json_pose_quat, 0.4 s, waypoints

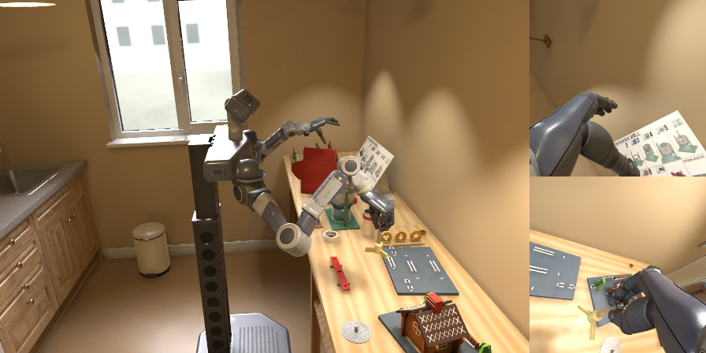R 525 -427 302, 0 1 -100, 87 -50 0, 3, tips 15 37 124, 24 55 125, 6 55 125, -10 43 56, -22 42 51. L 525 412 401, 73 23 -65, -62 -18 -76, 96, tips 15 12 123, 21 -106 124, 4 -106 125, -13 -107 122, -28 -104 102. Base. Camera 119 -1541 942, 2 93 -37, 100 -4 -4
{"right": {"position": [0.525, -0.427, 0.302], "rotation": [0.004, -0.866, -0.501, -0.002], "gripper": 0.003, "thumb": [0.015, 0.037, 0.124], "index": [0.024, 0.055, 0.125], "middle": [0.006, 0.055, 0.125], "ring": [-0.010, 0.043, 0.056], "little": [-0.022, 0.042, 0.051]}, "left": {"position": [0.525, 0.412, 0.401], "rotation": [0.341, -0.727, 0.542, -0.247], "gripper": 0.096, "thumb": [0.015, 0.012, 0.123], "index": [0.021, -0.106, 0.124], "middle": [0.004, -0.106, 0.125], "ring": [-0.013, -0.107, 0.122], "little": [-0.028, -0.104, 0.102]}, "base": [0.000, 0.000, 0.000]}

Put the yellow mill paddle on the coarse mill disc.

{"right": {"position": [0.519, -0.420, 0.308], "rotation": [0.000, -0.866, -0.500, -0.001], "gripper": 0.000, "thumb": [0.017, 0.054, 0.118], "index": [0.022, 0.046, 0.122], "middle": [0.005, 0.046, 0.121], "ring": [-0.010, 0.043, 0.055], "little": [-0.021, 0.041, 0.051]}, "left": {"position": [0.519, 0.420, 0.401], "rotation": [0.340, -0.728, 0.541, -0.249]}, "base": [-0.059, 0.073, 0.003]}
